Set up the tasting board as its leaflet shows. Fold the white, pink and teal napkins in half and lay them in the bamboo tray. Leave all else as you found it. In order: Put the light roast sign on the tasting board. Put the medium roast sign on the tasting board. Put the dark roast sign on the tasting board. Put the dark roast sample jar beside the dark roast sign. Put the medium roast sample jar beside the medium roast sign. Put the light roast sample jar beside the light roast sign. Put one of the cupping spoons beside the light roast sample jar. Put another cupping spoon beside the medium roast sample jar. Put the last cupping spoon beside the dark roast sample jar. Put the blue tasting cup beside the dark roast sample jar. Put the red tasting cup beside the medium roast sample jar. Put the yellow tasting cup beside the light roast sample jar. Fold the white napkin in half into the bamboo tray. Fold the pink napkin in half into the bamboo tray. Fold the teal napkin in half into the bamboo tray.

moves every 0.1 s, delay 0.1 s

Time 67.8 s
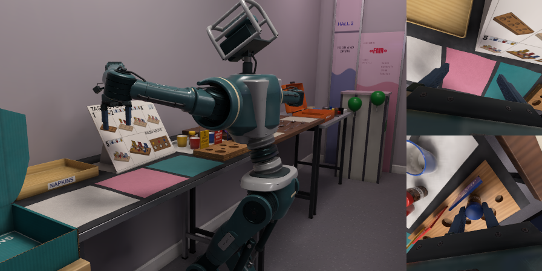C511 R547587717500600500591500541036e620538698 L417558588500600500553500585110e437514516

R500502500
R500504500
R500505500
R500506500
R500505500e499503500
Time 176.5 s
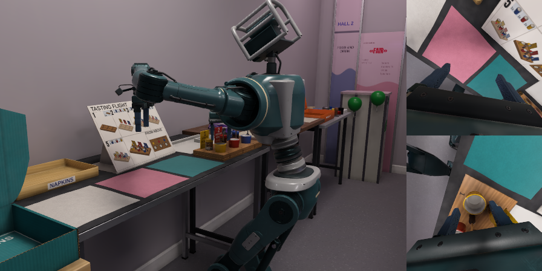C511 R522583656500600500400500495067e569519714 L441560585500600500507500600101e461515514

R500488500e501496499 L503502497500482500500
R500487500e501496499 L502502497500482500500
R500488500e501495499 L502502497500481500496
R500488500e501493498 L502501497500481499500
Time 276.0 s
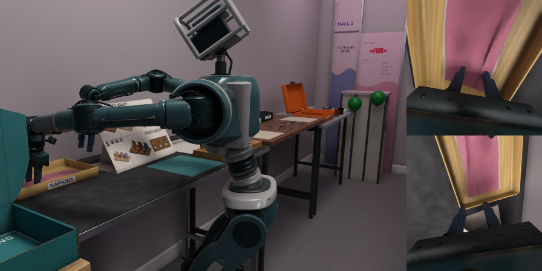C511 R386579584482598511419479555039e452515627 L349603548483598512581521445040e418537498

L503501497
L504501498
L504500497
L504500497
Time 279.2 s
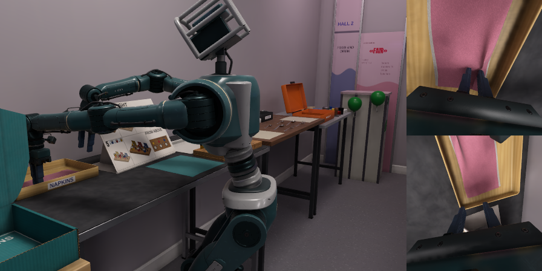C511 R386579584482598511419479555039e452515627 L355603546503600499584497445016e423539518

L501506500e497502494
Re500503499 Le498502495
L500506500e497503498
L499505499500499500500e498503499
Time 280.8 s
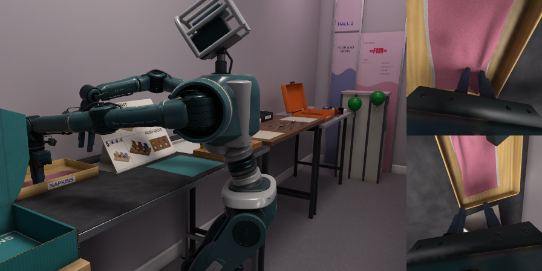C511 R386579584482598511419479555039e451515627 L356604546502600499584497446020e424540519

L500502499500500500505
hold
L500502500500500500507
hold
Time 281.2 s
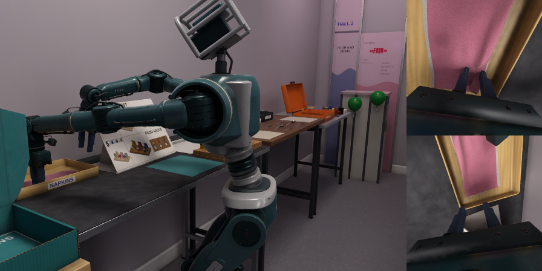C511 R386579584482598512419479555039e451516627 L356604545502600499584497446029e425540522

hold
hold
L500502500500500500505
hold
hold
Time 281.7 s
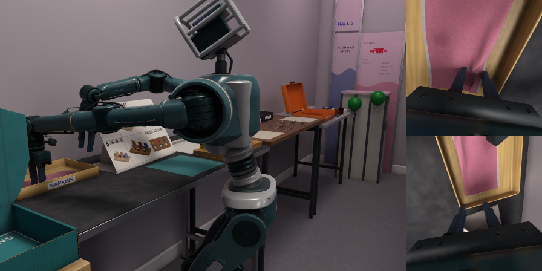C511 R386579584482598512419479555039e451516627 L356604545502600499584498446035e425540523

hold
L500502500500500500505
hold
hold
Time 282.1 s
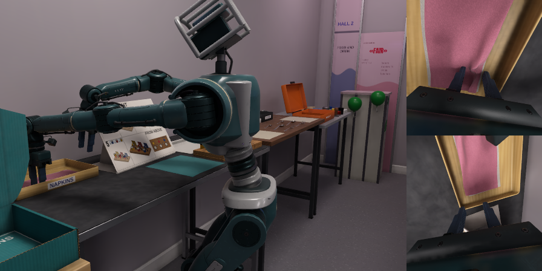C511 R386579584482598512419479555039e451516627 L356604545502600499584498446040e425540523

hold
L500502500500500500506
hold
hold
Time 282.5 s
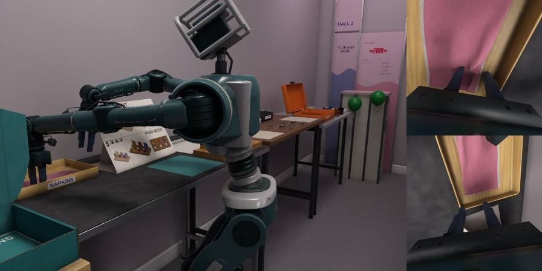C511 R386579584482598512419479555039e451516627 L355604545502600499584498446046e425540523

hold
L500502501500500500505
hold
L501502500
hold
L501502500500500499505
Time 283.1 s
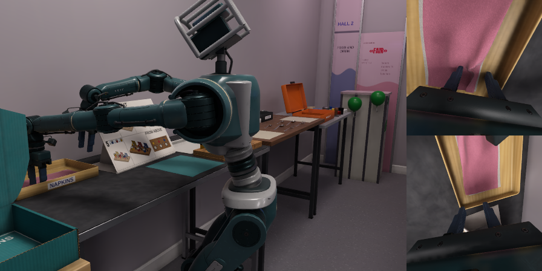C511 R386579584482598512419479555039e451516627 L355604545502600499584498446051e425540523

hold
hold
hold
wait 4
L499501501500500500500e496501490
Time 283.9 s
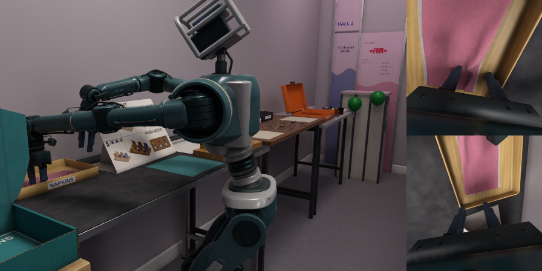C511 R386579584482598512419479555039e451516627 L355604545502600499584498446056e425540522

Le492501481
L498499500500500501500e491499473
L499498499501500502500e490499470
L499497497502500502500
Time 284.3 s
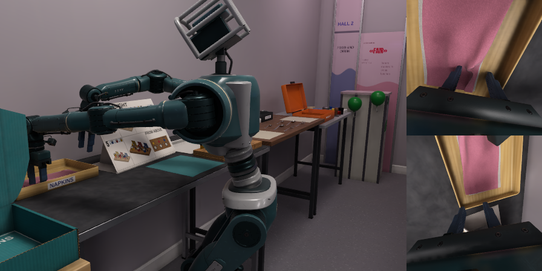C511 R386579584482598511419479555039e452516627 L355604546501600499584498446056e422540516

L498497497
L498499496501500501500
L497500496
L496500493
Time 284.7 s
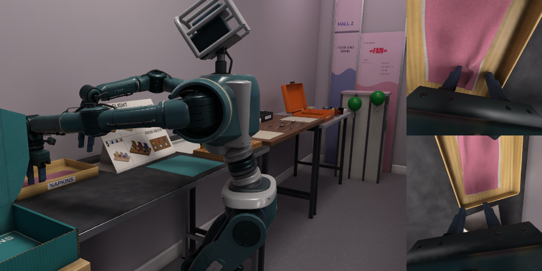C511 R386579584482598511419479555039e451516627 L354603545499600501584502446056e420540507

L497500495500500501500
L497500495
L496500494501500501500
L496500494
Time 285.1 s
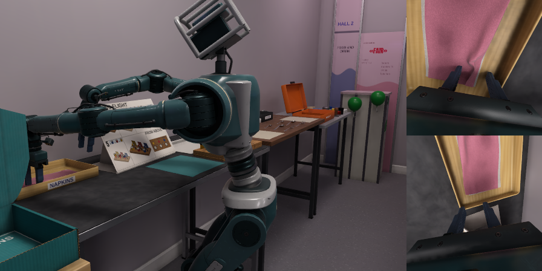C511 R386579584482598511419479555039e451516627 L353603542497600501584503446056e420540506

L497501495
L497501496
L497501496500500501500
L498501496
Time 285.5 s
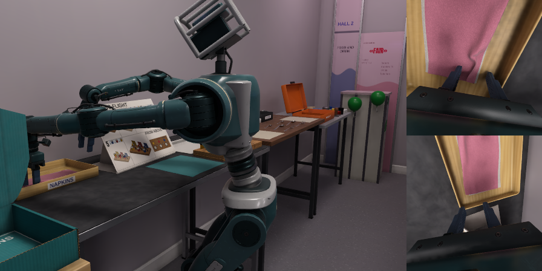C511 R386579584482598511419479555039e451516627 L351604540497600502584504446056e420540505

L499502497
L500502499
hold
hold
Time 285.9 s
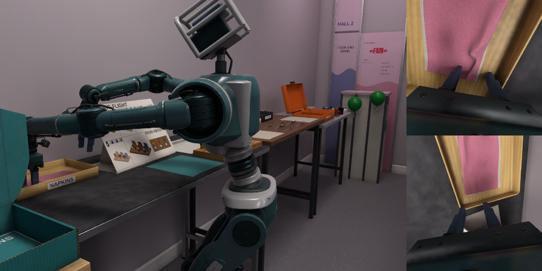C511 R386579584482598511419479555039e451516627 L351604539496600502584504446056e419540504

hold
hold
L500500500501500500495
L500499500501500500491
L501499499500500500500
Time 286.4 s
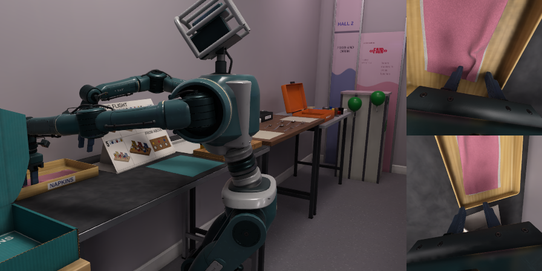C511 R386579584482598511419479555039e451516627 L351604538496600503584505446047e419540503

L502499499500500500495
L502500498
L503500499500500500495
L503500498
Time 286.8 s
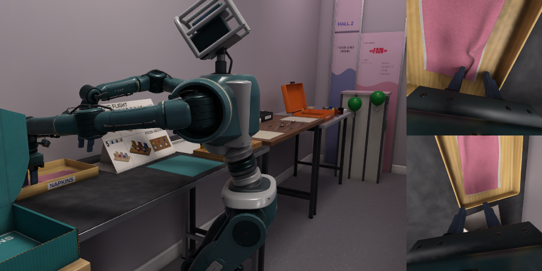C511 R386579584482598511419479555039e451516627 L351604538496600503584505446038e419540501

L503500498500500500496
hold
L502500499500500500495
L503500499
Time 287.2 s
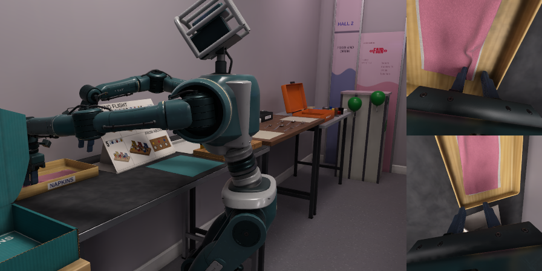C511 R386579584482598511419479555039e451516627 L352604537496600503584505446029e418540498

L503500498500500500495
L503500498
L503500498500500500496
L502500498
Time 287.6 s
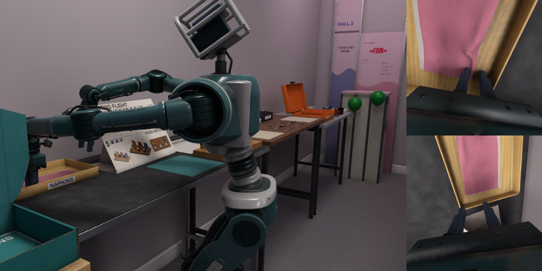C511 R386579584482598511419479555039e451516627 L354604537496600503584505446019e418540494

L502500498500500499495
L503500499
L503499499500500500500
L503499498
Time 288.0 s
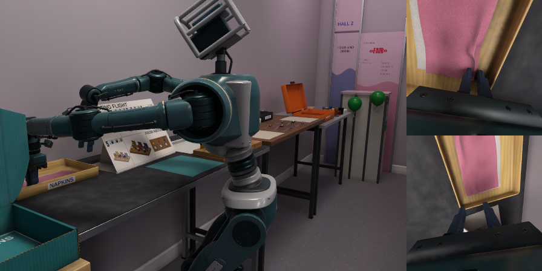C511 R386579584482598511419479555039e451516627 L355604536496600503584505446014e418540493

L502500498
hold
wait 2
L500500501
L499500501
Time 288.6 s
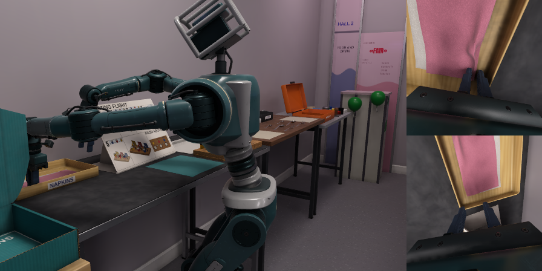C511 R386579584482598511419479555039e451516627 L355604535496600503584505446014e418540491

L497500502501500501500
L495499503501500502500
L494499503501500502500
L494500504501500502500
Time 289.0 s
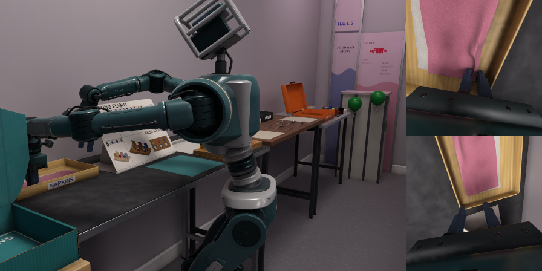C511 R386579584482598512419479555039e451516627 L354604536495600504584506446014e418540492

L494500504501500502500
L494500504501500502500
L495499503501500502500
L496500503
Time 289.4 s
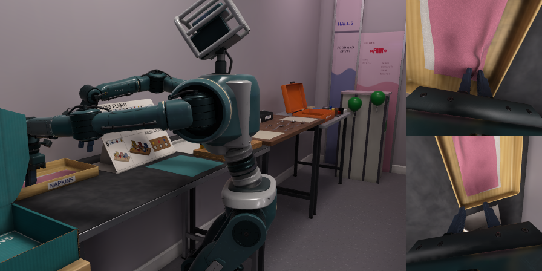C511 R386579584482598512419479555039e451516627 L352604538492600505584510446014e418540494

L496500502501500501500
hold
L499500500
hold
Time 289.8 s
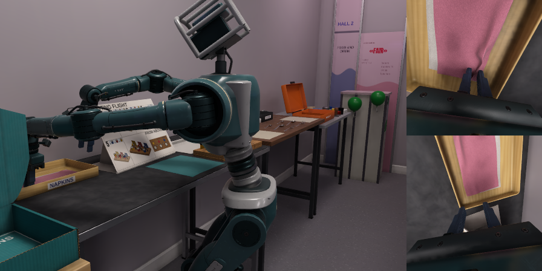C511 R386579584482598511419479555039e451516627 L350604539490599506583511446014e418540495

hold
hold
L500501500499500499500
L501502500498500497500
L502502499497500495500
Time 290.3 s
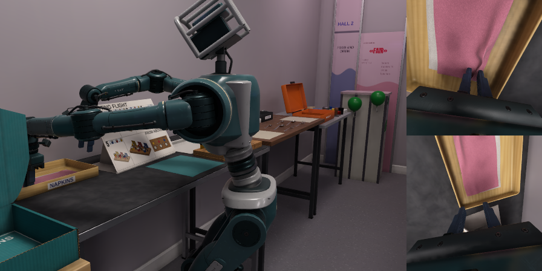C511 R386579584482598512419479555039e451516627 L350604539491599506583511446014e418540496

L503502498496500494500
L504502497496500494500
L505501497497500495500
L504501498498500497500e505501523
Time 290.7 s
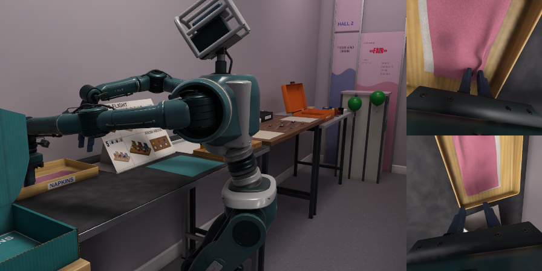C511 R386579584482598512419479555039e451516627 L351604538499600501584501446014e420540508

L502502499499500498505e504500515
hold
hold
hold
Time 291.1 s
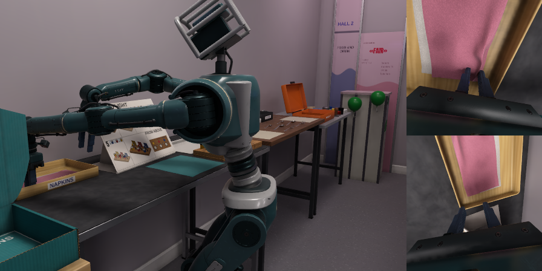C511 R386579584482598512419479555039e451516627 L352604537502600499584498446019e422540514

L500501500499500500506
hold
L500502500500500500505
hold
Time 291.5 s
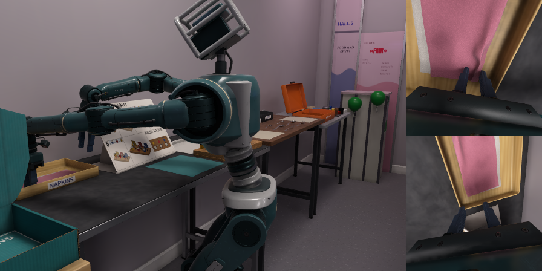C511 R386579584482598511419479555039e451516627 L352604537502600498584497446025e422540514

L500501500500500500506
hold
L500502500500500500505
hold
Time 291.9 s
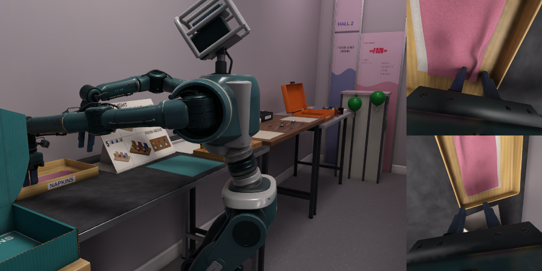C511 R386579584482598511419479555039e451516627 L352604537502600498584497446035e422540514

L500502500500500500505
hold
hold
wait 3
R500500500 L500500500e499499492
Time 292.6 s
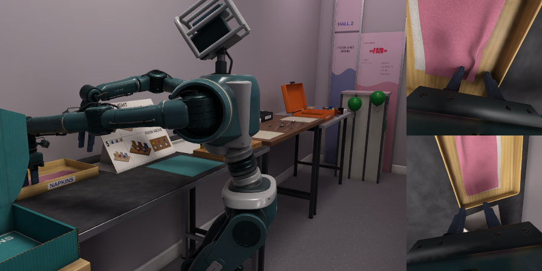C511 R386579584482598511419479555039e451516627 L352604537502600498584498446045e422540514

R501500501500500500503 L500498501501500500500e496499485
R502499501 L499494501502500501500e495497476
R504499501 L500488501502500503500e492496469
R504499501 L501484501502500504500e494493467
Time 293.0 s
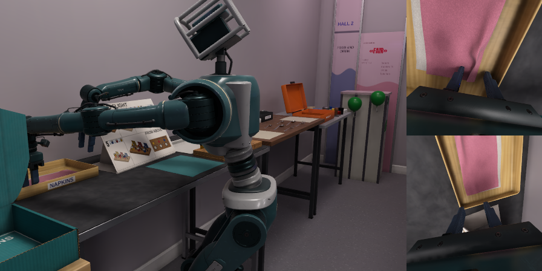C511 R387579584482598512419479555042e452516628 L352603538501600500584499446045e420539508

R503499502500500499504 L502483503503501504503
R503499502 L504483505503501503500
R503498502 L506483506502500502500
R504498502 L508483506502500502500
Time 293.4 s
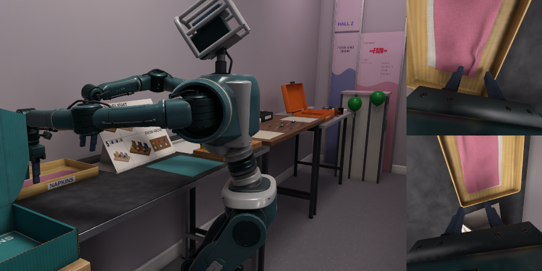C511 R388578585483598511419479554046e452515629 L353596539495600503583506445048e418536496

R504498502499500499503 L508483507502501502500
R504499502 L507484507501501502500
R503499502500500499500 L507484508501500502504
R503499502500501499500 L508483508502500502500
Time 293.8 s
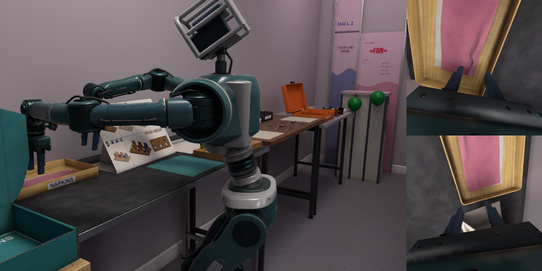C511 R390577585484598511419480555049e453514631 L356589542492600506583510445048e418533490

R503498502500501499503 L508484507502500502500
R503498503500500499500 L507485507501501502500
R503498503 L507484507501501502500
R504498502499500499500 L506487505501500502500
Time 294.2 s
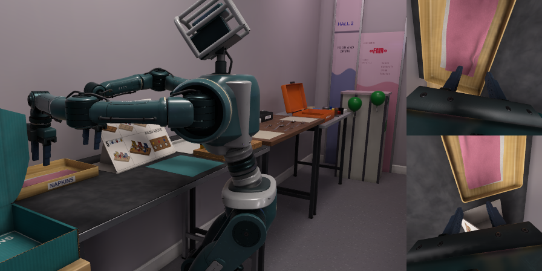C511 R391577586485598511419482555052e454514632 L359582545488599508582514445052e418530487

R503498501 L505490504501500501503
R502499501 L504493504
R501500501500500500503 L502496502501500500500
R501500501 L501498501
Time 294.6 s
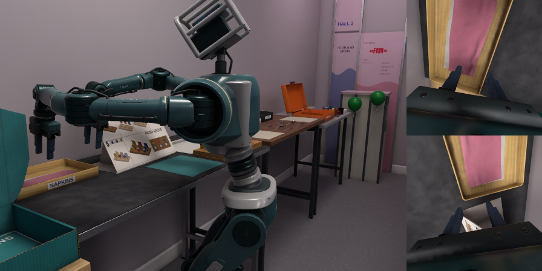C511 R393576587486598510418483555052e454513633 L362577547486599509582516445055e418528485

hold
hold
hold
R502500499500500499500 L503501499
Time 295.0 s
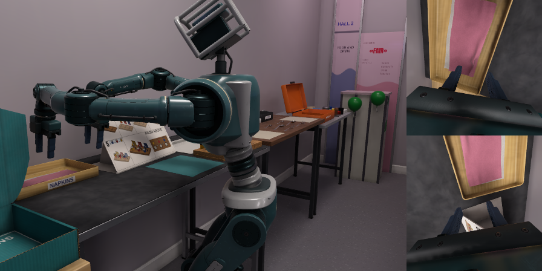C511 R393576587486598510419483555055e455513634 L362576548486599510582517445055e418527485

R506500497 L507501497499500500500
R513500494499500499500 L513500494499500499500
R519500493499500499500 L520499493499500498500
R525500490498500498500 L527500491498500498500
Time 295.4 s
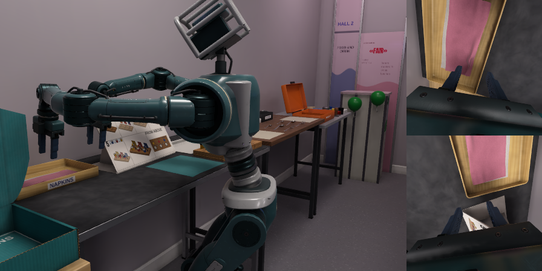C511 R397576586487599509418484555055e455513634 L366576546487599509582516445055e418527482

R530500488498500497503 L532500488498500497503
R533500488498500496500 L535500487498500497500
R533500489498500496504 L535500489498500497500
R534501492498500496500 L537502492497500496500
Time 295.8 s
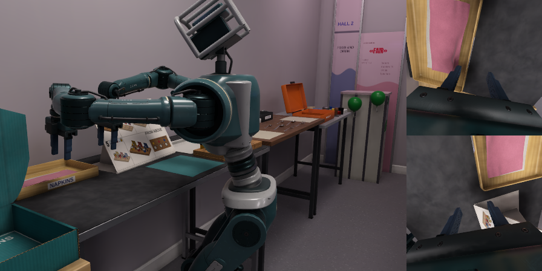C511 R410576580491599506418489556060e457512638 L380576541490599506582511444058e420527472

R534502496498500497500 L536502495498500496500e504496488
R534503500498500497500 L536503499498500497500
R533504502e509497513 L535503503
R532505506499500498500e510497514 L535505507499501498500
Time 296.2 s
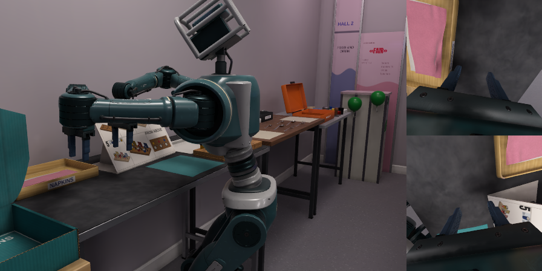C511 R425577579495600503417494556060e460512643 L396577539494600503583507444058e421526466

R533505510499500498500 L535506509499501497500
R533506512499500498500 L535506512498500497500
R532506513499500498500 L534506513
R532506513499500497500 L534506512499500498500
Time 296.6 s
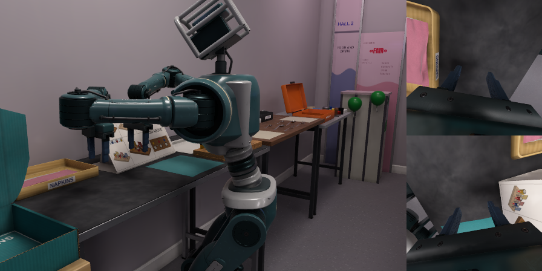C511 R439579583497600502417496556060e466511650 L411580544497600501583503444058e421527468

R531506512 L533506511
R526505510499501498500 L528505510499501498500
R520504508 L522504508
R514503506 L515502505
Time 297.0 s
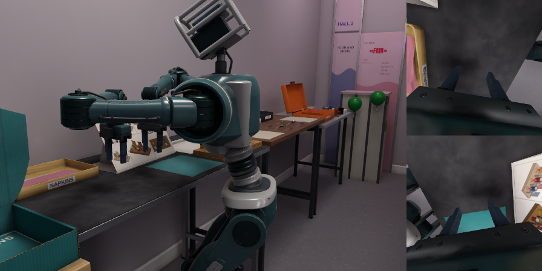C511 R451582587499600500418500557060e472513657 L425582548499600500582501443058e420528473

R509501503 L509501503500500499500
R504500501
L501500501
hold
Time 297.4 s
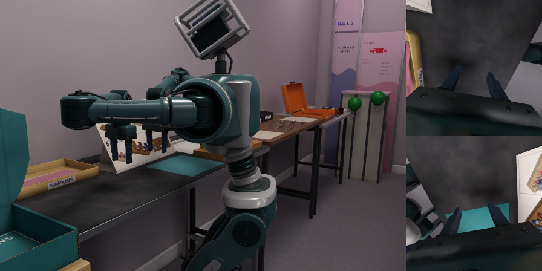C511 R455582589500600500418500557060e475513660 L428582549500600500582500443058e419528475

L500500500
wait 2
B500499500
B498496500
B496491500
B494486500
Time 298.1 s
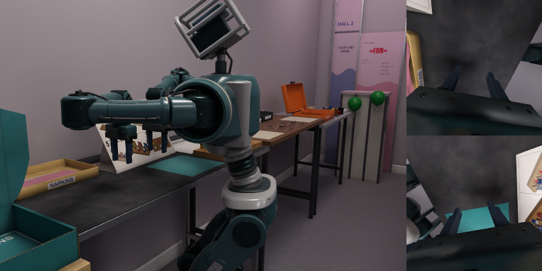C511 R455582589500600500418500557060e475513660 L428583550500600500582500443058e420528476

B493481500
B491477500
B489474500
B488471500
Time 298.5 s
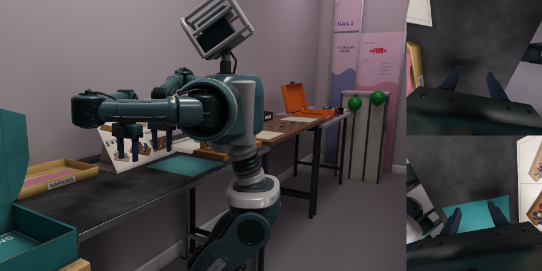C511 R460582596500600500418500557060e480513667 L433583557500600500582500443058e424528482

B487468501
B486466501
B485464500
B485463500
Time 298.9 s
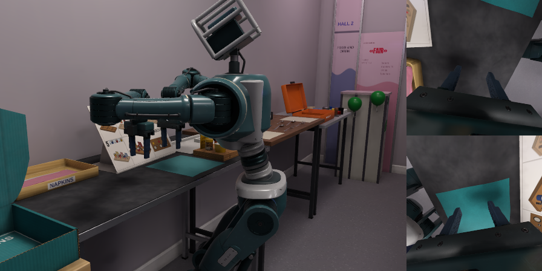C511 R469582608500600500417500556060e489513679 L442583568500600500582500443058e433528494

B485463500
B485464500
B485464500
B486466500
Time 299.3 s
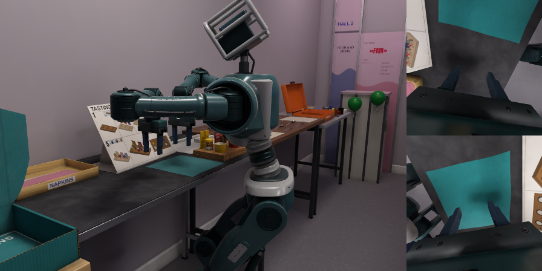C511 R479582622500600500418500557060e499513693 L453583583500600500582500443058e444528508

B487468500
B488471501
B490474501
B491477500
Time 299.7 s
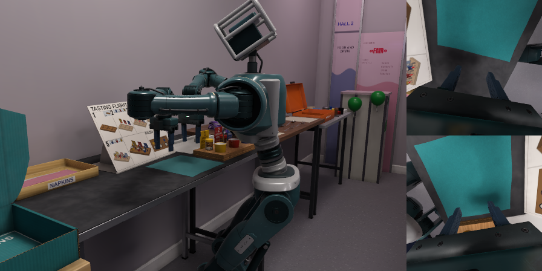C511 R489582634500600500417500556060e508513705 L462582595500600500582500443058e453528521

B492482500
B494486500
R500500499 B496490500
hold
